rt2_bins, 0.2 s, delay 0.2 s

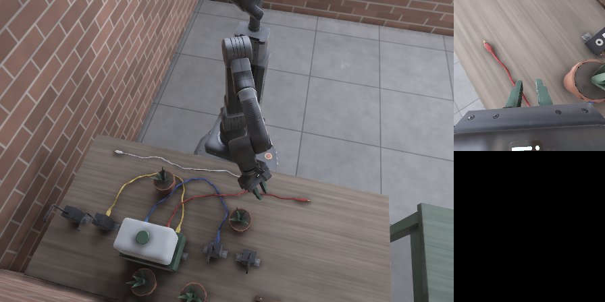R 452 254 947, 19 46 -87, 93 -36 2, 25. Base. Camera 860 277 1981, -45 -18 -88, -36 93 0

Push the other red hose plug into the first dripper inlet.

0 113 162 125 133 129 155 196 128 128 128
